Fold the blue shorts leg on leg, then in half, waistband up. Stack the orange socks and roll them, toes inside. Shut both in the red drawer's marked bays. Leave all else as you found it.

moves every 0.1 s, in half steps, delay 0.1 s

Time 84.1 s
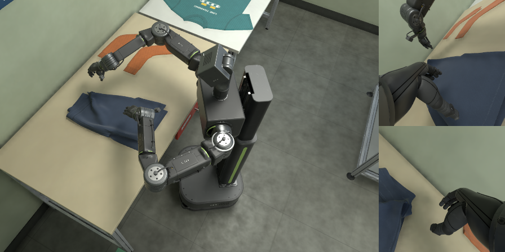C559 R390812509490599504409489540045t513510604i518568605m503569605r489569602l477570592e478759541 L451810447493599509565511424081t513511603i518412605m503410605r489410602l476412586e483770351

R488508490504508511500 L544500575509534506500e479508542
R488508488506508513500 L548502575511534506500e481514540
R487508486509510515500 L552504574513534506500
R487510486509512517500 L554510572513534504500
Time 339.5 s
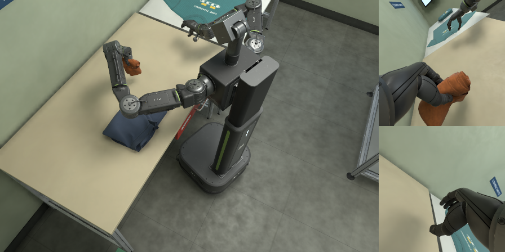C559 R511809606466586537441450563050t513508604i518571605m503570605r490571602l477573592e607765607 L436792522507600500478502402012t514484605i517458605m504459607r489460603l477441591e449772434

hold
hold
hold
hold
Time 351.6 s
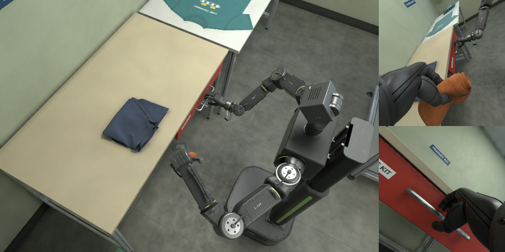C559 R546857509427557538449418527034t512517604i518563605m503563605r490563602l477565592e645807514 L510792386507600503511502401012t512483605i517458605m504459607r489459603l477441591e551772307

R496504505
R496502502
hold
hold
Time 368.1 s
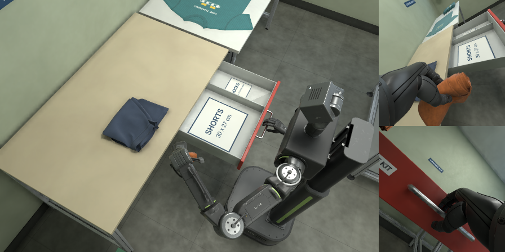C559 R631859466428558538449418526034t513516605i518563605m503563605r490563602l477565592e713808490 L510792386507600503511502401012t512483605i517458605m504459607r489459603l477441591e551772307

R513484495498500501500e510488497
R522478491e519480493
R531476486e525476487
R535474485e527474482
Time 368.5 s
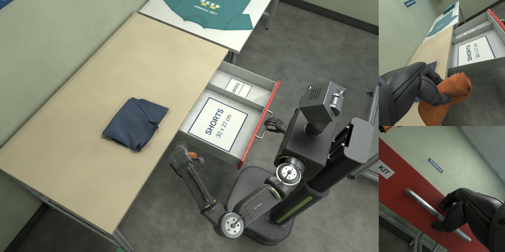C559 R632857465427558537449418526034t513516605i518563605m503563605r490563602l477565592e714806490 L510792386507600503511502401012t512483605i517458605m504459607r489459603l477441591e551772307

R537472481e530470480
R534474483e527472482
R529478486e523476484
R519484493e515484486
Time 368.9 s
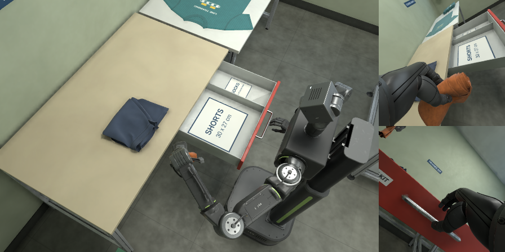C559 R639852462427558537449418526034t513516605i518563605m503563605r490563602l477565592e719801487 L510792386507600503511502401012t512483605i517458605m504459607r489459603l477441591e551772307

Re507492492
hold
R502500499
hold
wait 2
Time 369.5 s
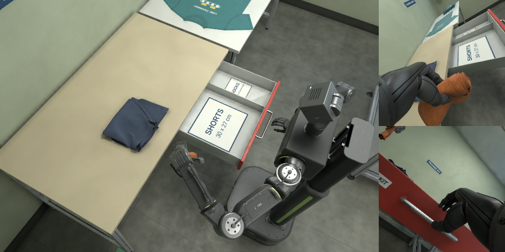C559 R640850461427558537449418526034t513516605i518563605m503563605r490563602l477565592e721799486 L510792386507600503511502401012t512483605i517458605m504459607r489459603l477441591e551772307

B500499499
B500492496
B499481492
B499469487
B498459481
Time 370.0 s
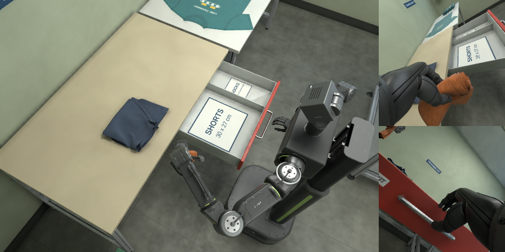C559 R643850464428558539449418527034t513516605i518563605m503563605r490563602l477565592e724799488 L511792390507600503510502401012t512483605i517458605m504459607r489459603l477441591e552772312

B497450477
B497443474
B497438472
B496435471
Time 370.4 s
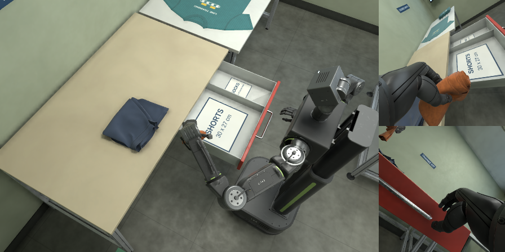C559 R659850483431558543451418530034t513516605i518563605m503563605r490563602l477565592e741799502 L523792418507600502503502400012t513483605i517458605m504459607r489459603l477441591e557772337

B496435471
B496437471
B497441473
L500500497 B497447476
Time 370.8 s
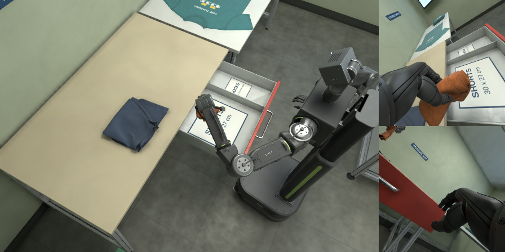C559 R681850506434558549454418535034t513516605i518563605m503563605r490563602l477565592e765799517 L540792454507600501495502400012t513484605i517458605m504459607r489459603l477441591e568772369

B498455479
B498465484
B499476489
B500487494
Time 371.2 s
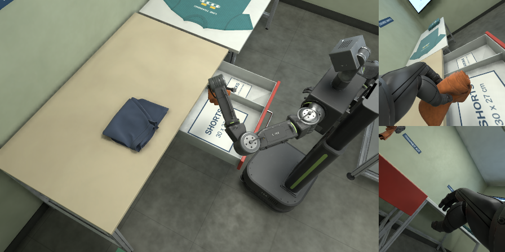C559 R699851522438558553456418538034t513516605i518563605m503563605r490563602l477565592e783799527 L555792478507600501488501401012t513483605i517458605m504459607r489459603l477441591e577772392

hold
R497498497500502500500
hold
R503500500
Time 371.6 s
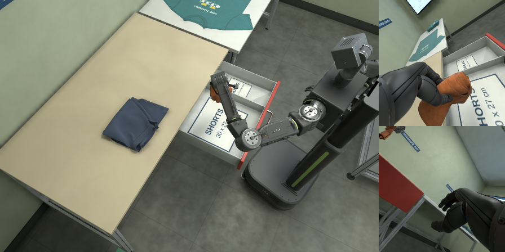C559 R701850523438558554457418538034t513516605i518563605m503563605r490563602l477565592e786799528 L557792482507600501487502401012t514483605i517458605m504459607r489459603l477441591e578772395

hold
hold
hold
hold
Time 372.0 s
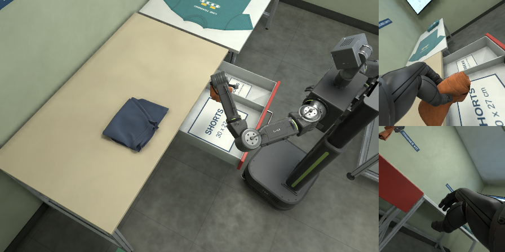C559 R702850524439558554457418538034t513516605i518563605m503563605r490563602l477565592e786799528 L557792482507600501487502401012t514483605i517458605m504459607r489459603l477441591e578772395

hold
hold
hold
hold
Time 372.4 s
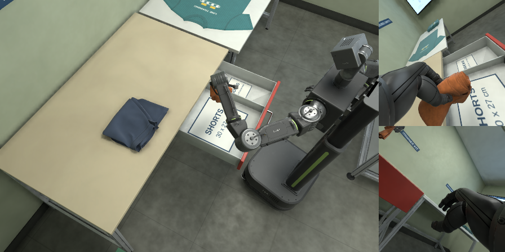C559 R702850523439558554457418538034t513516605i518563605m503563605r490563602l477565592e786799528 L557792482507600501487502401012t514483605i517458605m504459607r489459603l477441591e578772395

hold
hold
hold
L505500503500498500500
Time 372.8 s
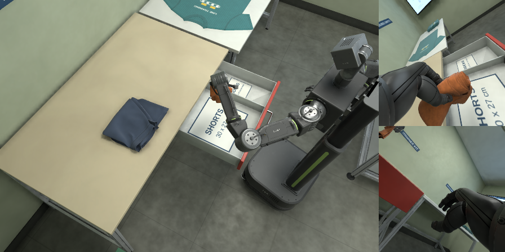C559 R701850523439558554457418538034t513516605i518563605m503563605r490563602l477565592e786799528 L557792482507600501487502401012t514483605i517458605m504459607r489459603l477441591e578772395

L511500509500496500500
L520502520498492501500
L529504531497488503500
L538506544497482503500
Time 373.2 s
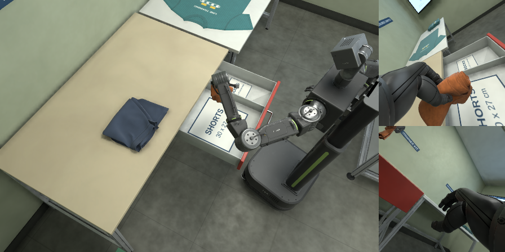C559 R701850523439558554457418538034t513516605i518563605m503563605r490563602l477565592e786799528 L558792483507600501490502401012t513483605i517458605m504459607r489459603l477441591e578772396

L547510555494476502500
L556512565494472502500
L563516570494468502500
L564518571495466504500
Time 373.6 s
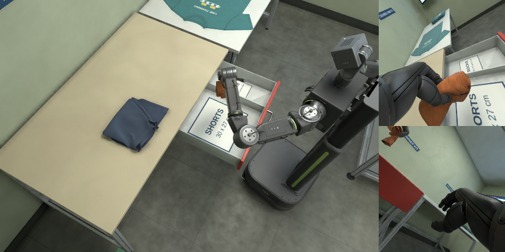C559 R702850523439558554457418538034t513516605i518563605m503563605r490563602l477565592e786799528 L565794492506600498503498400012t513483605i517458605m504459607r489459603l477441591e576772401

Re500500500 L566520570495466504500e484482561
L564520569494466505500e486468570
L562522566493466504500e489458573
L559524563494464502500e493452575
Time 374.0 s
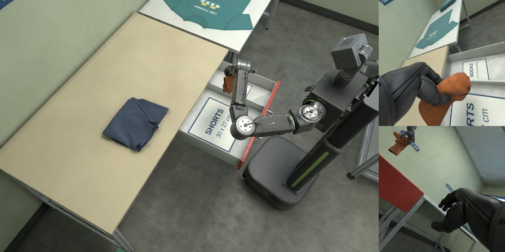C559 R701850523439558554457418538034t513516605i518563605m503563605r490563602l477565592e786799528 L576798504504600495523494403012t512483605i517458605m504459607r489459603l477441591e573770411

L557524560494464502500e500442582
L555524558494466500500e505442585
L555524558495466497500e510442589
L555526558495466497500e518442595
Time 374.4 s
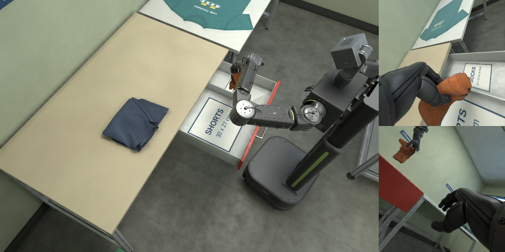C559 R702850524439558554457418538034t513516605i518563605m503563605r490563602l477565592e786799528 L586802515505600491543490410012t511483605i517458605m504459607r489459603l477441591e573761425

L557528557495464497500e525442597
L555532555495464497500e534444598
L553532552496464495500e541446597
L549536548496466495500e547450591
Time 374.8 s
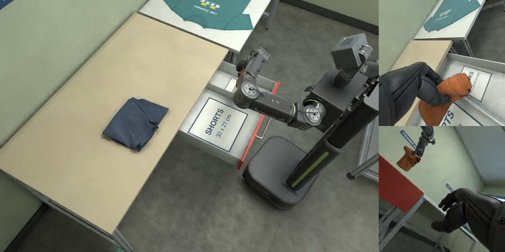C559 R702850524439558554457418538034t513516605i518563605m503563605r490563602l477565592e786799528 L596807526509599489560486422012t511483605i517458605m504459607r489459603l477441591e577751442

L544538542496466495500e545466586
L537544534496466495500e538488575
L532548525495466494500e535500568
L526558518493470492500
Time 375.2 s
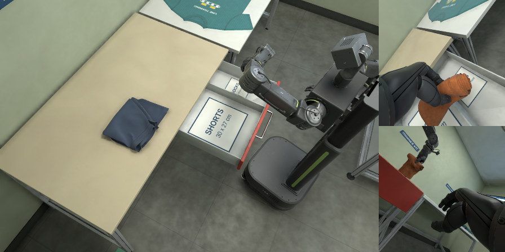C559 R702850524439558554457418539034t513516605i518563605m503563605r490563602l477565592e786799528 L604814534514598488575481436012t510484605i517458605m504459607r489459603l477441591e584745457

L520566511493476492500
L517574507495482491500
L513578502495486491500
L508574501495488491500
